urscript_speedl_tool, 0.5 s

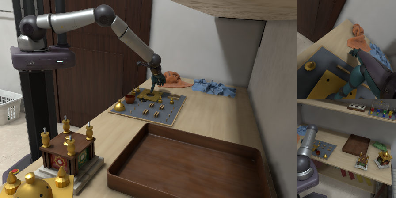R 77 437 1298, 1 100 2, 33 -2 94, 96, tips 15 -30 113, 21 123 113, 4 123 114, -12 124 110, -29 120 90. Camera 472, 3 37 93, 100 -8 0

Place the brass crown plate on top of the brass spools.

speedl(in_tool([0.000, 0.001, -0.024, 0.00, 0.00, 0.00]), a=5)
rq_move(0)
set_thumb([0.000, 0.000, 0.000])
set_index([0.000, 0.000, 0.000])
set_middle([0.000, 0.000, 0.000])
set_ring([0.000, 0.000, 0.000])
set_little([0.000, 0.000, 0.000])
